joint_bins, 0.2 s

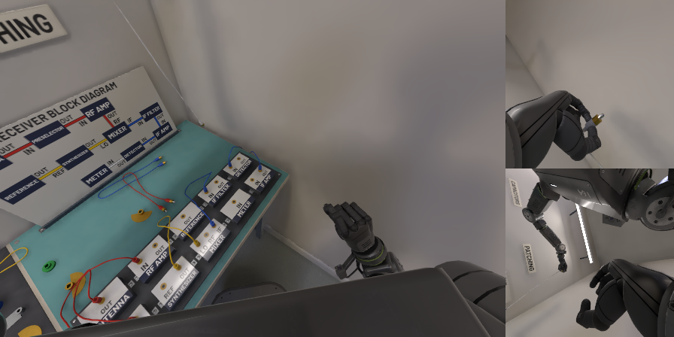R joints -51 11 17 135 158 -60 -154, 278 -187 1086, 91 42 8, -24 35 91, 12, tips 14 22 90, 14 57 91, 5 36 63, -8 34 55, -18 33 50. L joints 93 52 -56 93 81 -39 10, 626 176 1403, 63 -44 -64, -53 36 -77, 1, tips 15 -29 90, 16 -47 91, 5 -38 53, -8 -36 47, -18 -35 43. Torso joints 785. Base. Head -8 53. Camera 127 -10 1447, 59 -9 -80, -14 -99 0

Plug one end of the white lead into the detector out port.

128 128 128 128 128 128 128 39 128 128 128 128 128 128 128 128 128 128 128 128 128 128 128 128 127 128 127 128 128 128 1 128 128 128 128 128 128 128 128 128 128 128 128 128 128 128 128 128 128 128 128 128
